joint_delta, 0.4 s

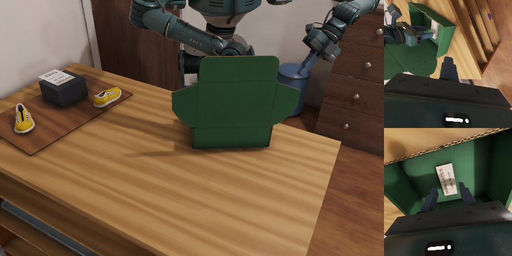R joints 89 24 -105 80 89 -75 64, 528 -113 59, 4 -2 -100, 13 99 -1, 51. L joints 80 56 -79 107 -79 57 -132, 491 131 181, 22 -61 -76, 4 79 -62, 0. Torso joints 395. Base. Camera 1352 -383 653, -79 15 -59, 18 98 1

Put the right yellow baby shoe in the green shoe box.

R576565523599541438543503 L499499499500497498501500 T502 B500500500
